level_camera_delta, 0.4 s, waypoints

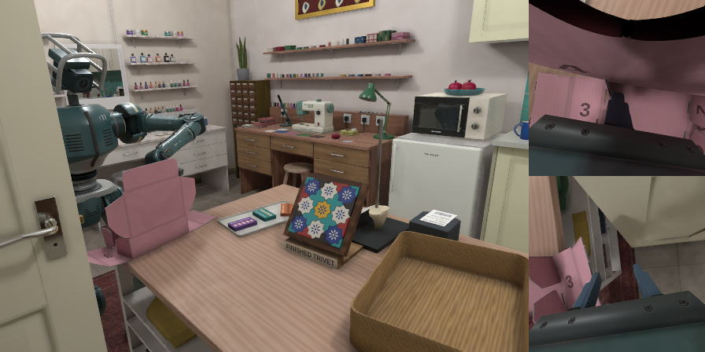R -613 504 896, 39 91 -13, -65 18 -74, 57. L -339 479 1166, 29 92 -27, -66 -1 -75, 0. Base. Camera 557, -1 29 96, 100 4 0

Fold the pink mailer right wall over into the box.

R541460538529491483501 L501518503502500502501 B501500500
